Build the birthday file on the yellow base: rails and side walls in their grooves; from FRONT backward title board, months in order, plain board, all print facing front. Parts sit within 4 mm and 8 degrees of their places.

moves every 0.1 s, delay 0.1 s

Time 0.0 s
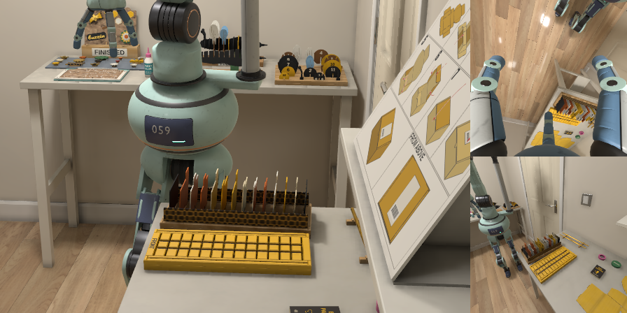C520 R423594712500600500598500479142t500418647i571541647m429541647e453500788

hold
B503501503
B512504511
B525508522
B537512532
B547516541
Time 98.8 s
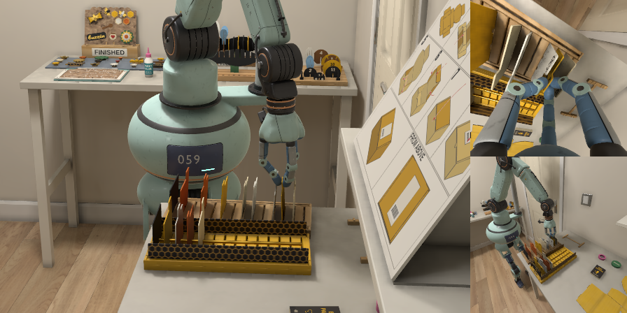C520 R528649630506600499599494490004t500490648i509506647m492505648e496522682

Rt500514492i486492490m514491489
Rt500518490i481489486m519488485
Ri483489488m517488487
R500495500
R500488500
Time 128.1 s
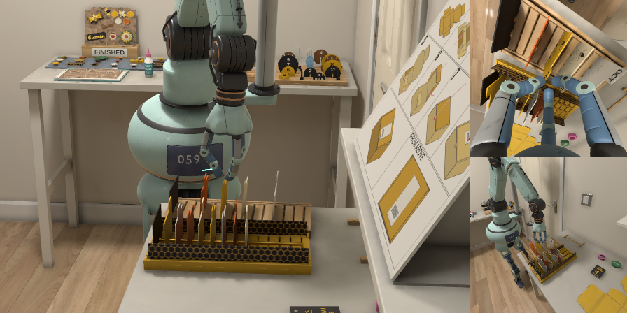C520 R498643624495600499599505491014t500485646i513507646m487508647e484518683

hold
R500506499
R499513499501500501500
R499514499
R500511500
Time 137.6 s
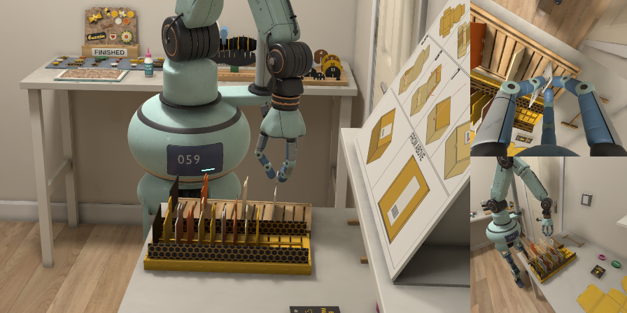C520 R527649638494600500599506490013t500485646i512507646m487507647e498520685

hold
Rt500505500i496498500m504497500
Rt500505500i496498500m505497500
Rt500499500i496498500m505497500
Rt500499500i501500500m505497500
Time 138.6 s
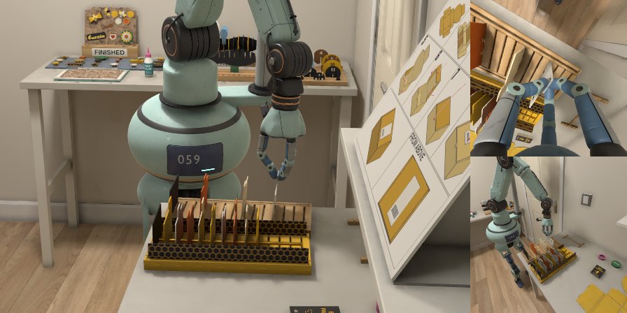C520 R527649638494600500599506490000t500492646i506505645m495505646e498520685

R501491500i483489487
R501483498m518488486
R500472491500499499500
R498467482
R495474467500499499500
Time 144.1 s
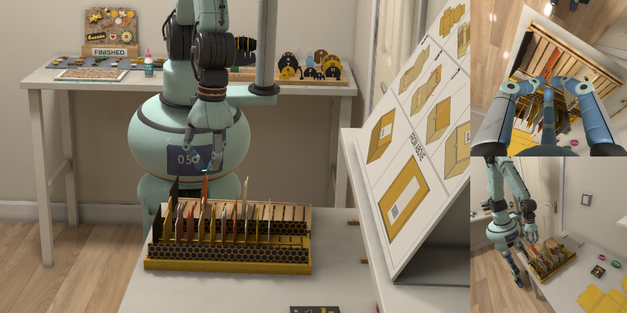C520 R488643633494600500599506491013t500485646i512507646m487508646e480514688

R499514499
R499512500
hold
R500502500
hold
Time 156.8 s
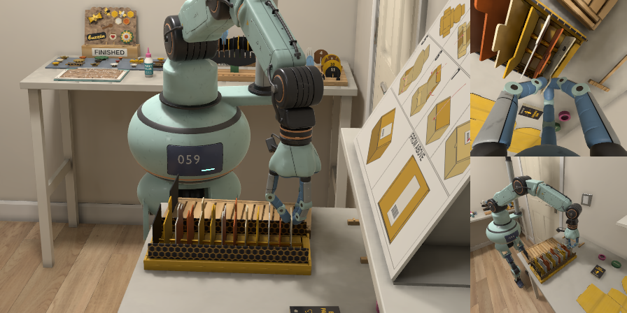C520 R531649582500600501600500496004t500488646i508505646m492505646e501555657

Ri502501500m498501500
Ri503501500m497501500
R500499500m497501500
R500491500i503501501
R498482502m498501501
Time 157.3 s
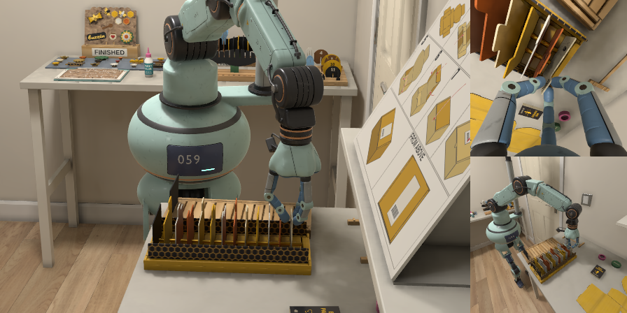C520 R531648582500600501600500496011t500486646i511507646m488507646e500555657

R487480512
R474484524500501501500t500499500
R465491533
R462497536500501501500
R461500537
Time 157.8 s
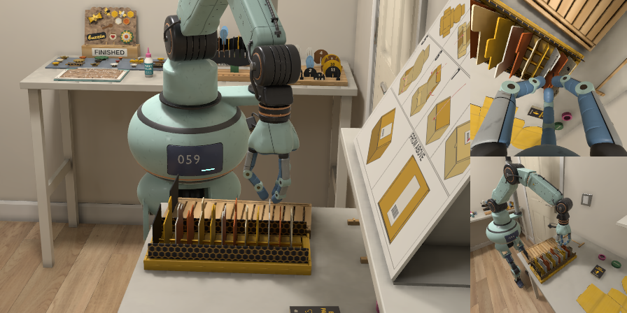C520 R519641592500600500600500495013t500485646i512507647m487507647e495540664

R461500537501501502500
R460500538501501502500
R461500538501501502500
R461500537
R461500537500501502500
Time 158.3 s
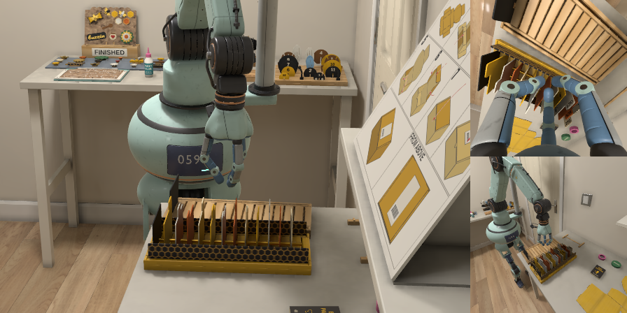C520 R495641614497600500600503493013t500485646i513507647m487507647e483521678

R460500538
R461500537501501501500
R463503535501501502500
R466508533
R477514522
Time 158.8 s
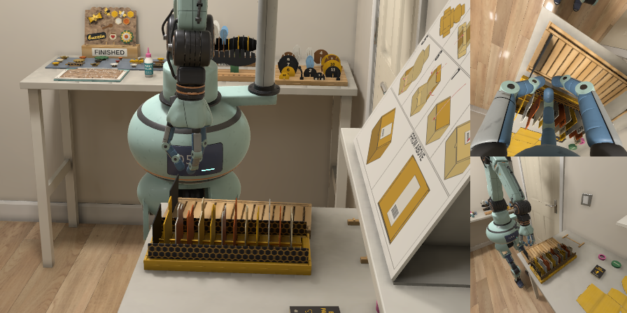C520 R474643633495600500600505491014t500485646i513507647m487507647e475513689

R490516509
R497511502
hold
hold
R501500500500501500500
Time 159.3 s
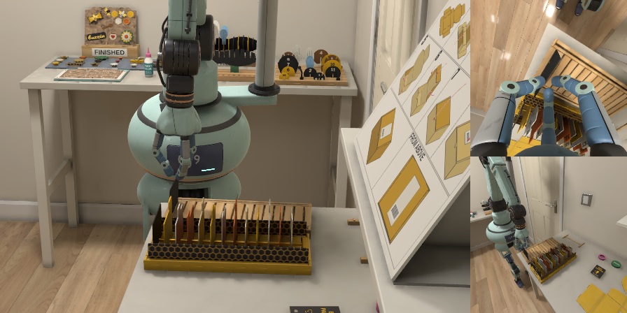C520 R471647636495600500599505491014t500485646i513507647m487507647e474514687

hold
hold
R499506500
R498512501
R498513500
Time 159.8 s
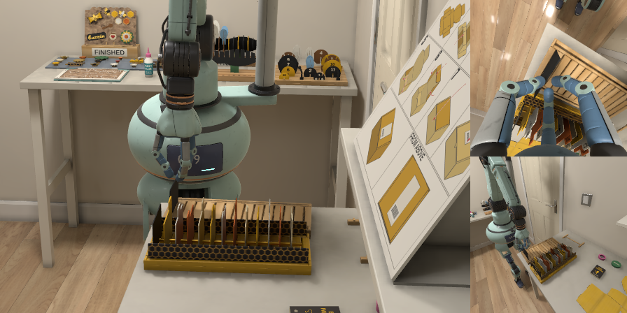C520 R471649636495600500599505491014t500485646i513507647m487507647e474515686

R499512500
hold
R500502500
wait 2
Rt500504500i496498500m505497500
hold
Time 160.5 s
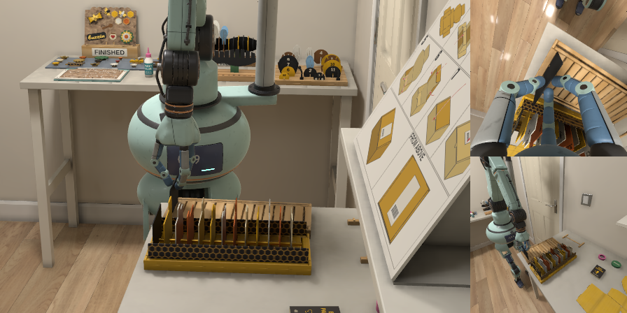C520 R470653636495600500599505491013t500485646i513507647m487507647e474517683

Rt500504500i495497500m505497500
Rt500504501i495497500m505497500
Rt500499500i495497499m505497499
Rt500502499i496498498m504497498
Rt500509495i490494493m511493493
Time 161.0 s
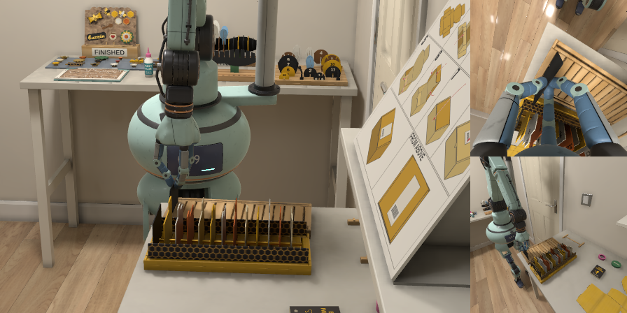C520 R470653636495600500599505491003t500489647i508504647m493504648e474517683

Rt500515492i483490487m518490487
R500499500t500516491i481489486m520489485
R501491500t500516491i481489486
R501480500
R502466500
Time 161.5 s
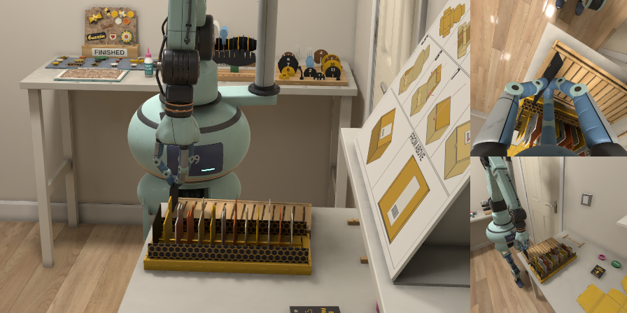C520 R471652636495600500599505491000t500490646i506503646m495503646e474516684

R505454499
R512451494500499500500
R521454487
R531467478
R540480471500499499500
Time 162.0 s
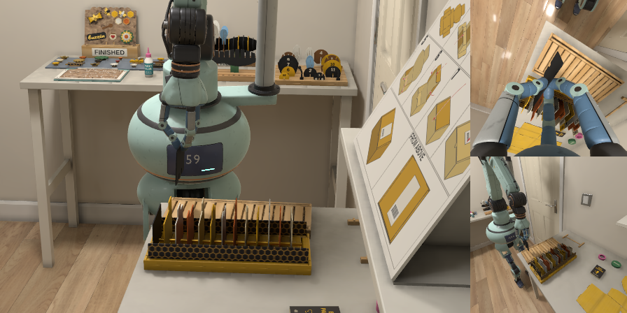C520 R478627632495600500599505491000t500491646i506503646m495503646e476508698

R544493468
R545498467500499499500
R545500466
R545501466500499498500
R545501467
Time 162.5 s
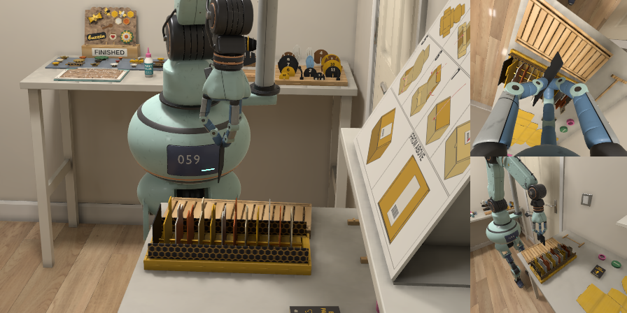C520 R502624615495600500600505493000t500491646i506503646m495503646e485517685

R545500467499499498500
R545500467
R546501467499499499500
R545504467500499499500
R541510469500499498500
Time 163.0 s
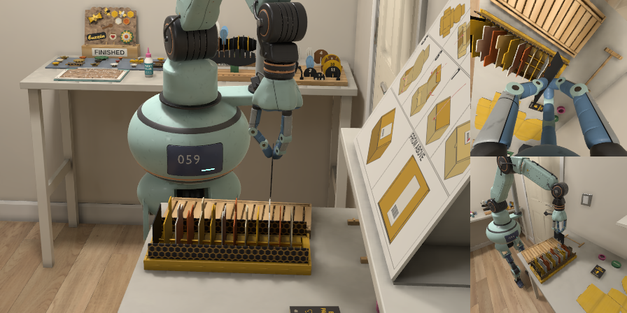C520 R525624599497600500600503494000t500491646i506503646m495503646e495528674

R528527479
R512541490
R503539497
R500527499
R499513500499500500500
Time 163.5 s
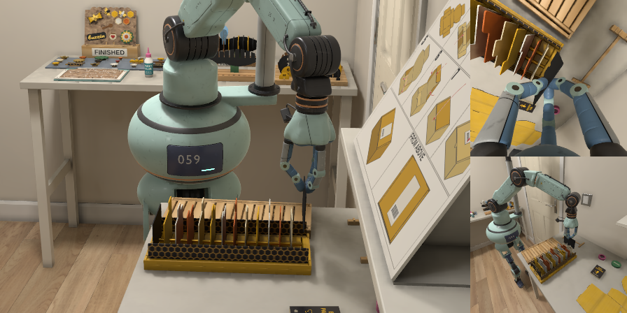C520 R538639590499600500600502495000t500491646i506503646m495503646e503545664

hold
hold
hold
R500507500499500500500
R501514501498500501500
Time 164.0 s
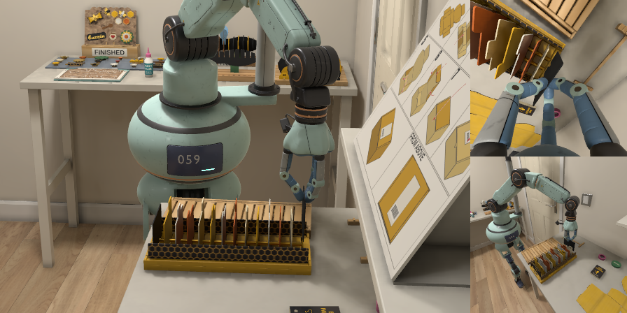C520 R538642590498600500600501495000t500491646i506503646m495503646e503546663

R501519501
R500519500
R499516500
R500511500
R500508500
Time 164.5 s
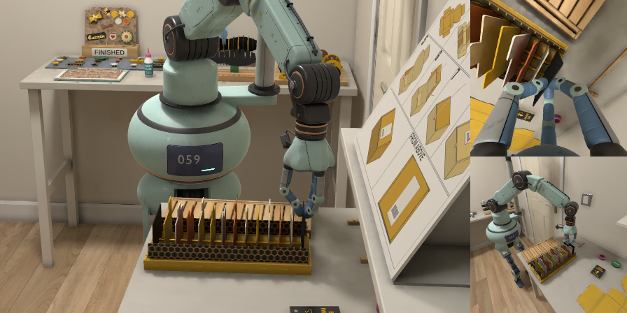C520 R538651590498600498600502495000t500491646i506503646m495503646e504549662

R500507500
hold
R500502500
hold
R500500500
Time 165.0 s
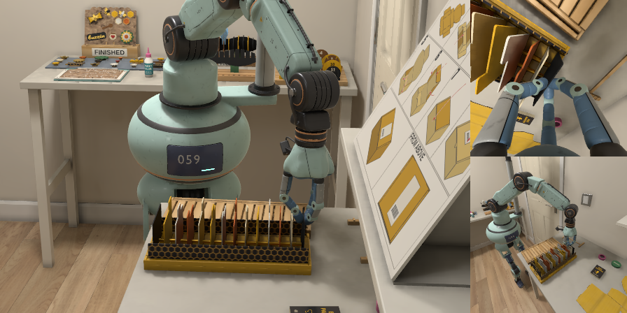C520 R538654590498600498600502495000t500491646i506503646m495503646e505550661

Rt500511494i486492490m515491490
R501500500t500504498i495497497m505497497
R502500500t500499500i501500500m499501500
Rt500497500i503501500m497502500
R502500500t500496500i503502500m497502500
hold
Rt500499500i503501500m498501500
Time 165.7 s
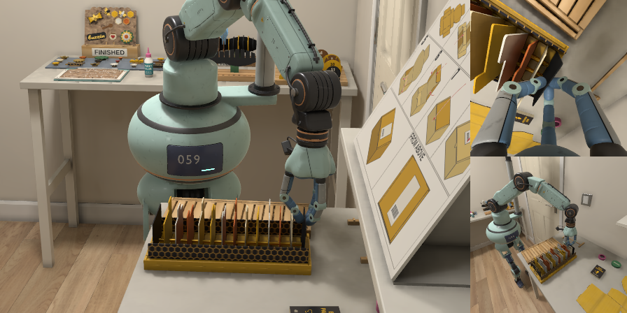C520 R539654591498600498600502495006t500486646i508505646m492505646e505551661

R501496499t500501500i503501500m497501500
R501490500t500501500m497501500
R501478500
R500466501t500499500
R501455501
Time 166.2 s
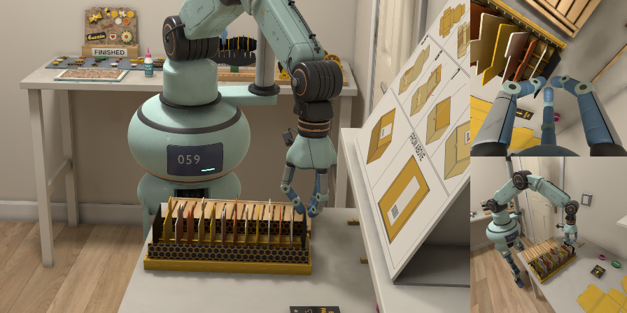C520 R539647590498600498600502495011t500487646i512506646m488507647e505548662

R500451501
R495450501
R486454501
R471464502
R458478502
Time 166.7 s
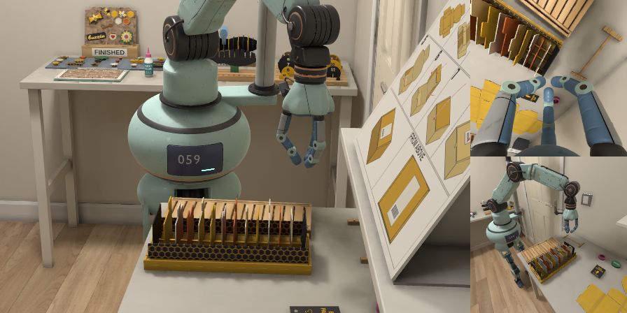C520 R533620591498600498600502495012t500486646i512506646m488507647e499535669

R452490502i501501501
R453497502
R465502502
R479504501
R490503500
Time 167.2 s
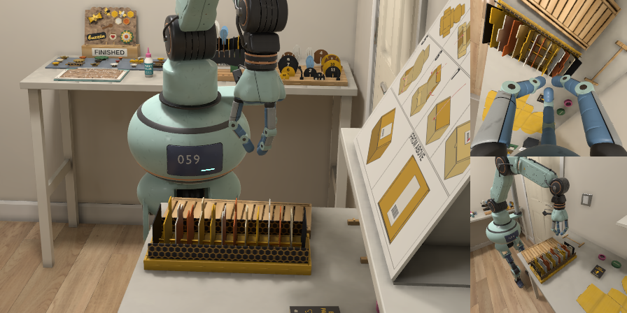C520 R512618591498600498600502495012t500486646i512507647m488507647e489528672

hold
hold
hold
hold
hold
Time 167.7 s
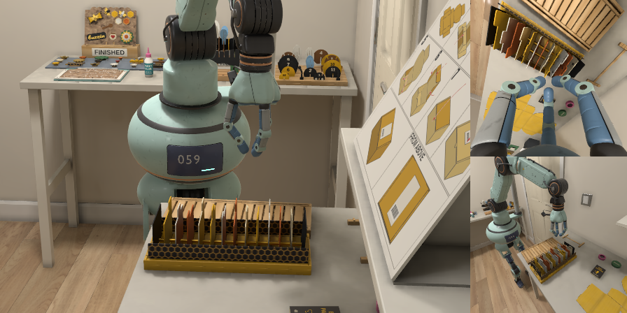C520 R511619591498600498600502495012t500486646i512507647m488507647e489528672

hold
hold
hold
hold
hold
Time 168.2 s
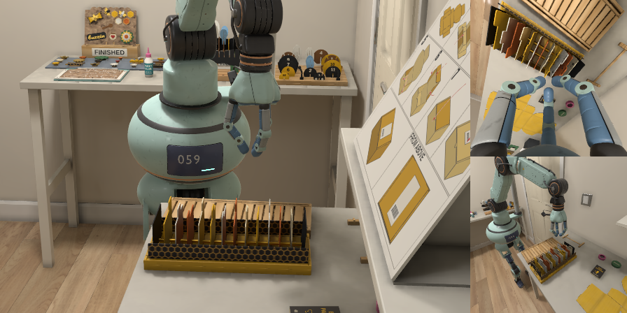C520 R511619591498600498600502495012t500486646i512507647m488507647e489528672

done
